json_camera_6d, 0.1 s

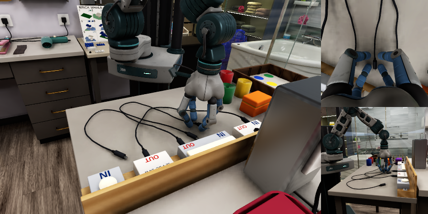R 113 42 590, -6 85 53, 95 -12 29, 34, tips 0 -27 158, 26 0 158, 0 26 157, -26 0 157. Base. Camera 360, 5 -85 -53
{"arm": {"position": [0.113, 0.042, 0.590], "rotation": [-0.309, -0.517, 0.798, 0.949, -0.119, 0.291], "gripper": 0.034, "thumb": [0.000, -0.027, 0.158], "index": [0.026, 0.000, 0.158], "middle": [0.000, 0.026, 0.157], "ring": [-0.026, 0.000, 0.157]}, "base": [0.000, 0.000, 0.000]}

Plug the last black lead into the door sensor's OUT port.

{"arm": {"position": [0.114, 0.041, 0.591], "rotation": [-0.309, -0.517, 0.798, 0.949, -0.119, 0.291], "gripper": 0.034, "thumb": [0.000, -0.027, 0.158], "index": [0.026, 0.000, 0.158], "middle": [0.000, 0.027, 0.158], "ring": [-0.026, 0.000, 0.157]}, "base": [0.000, 0.000, 0.000]}
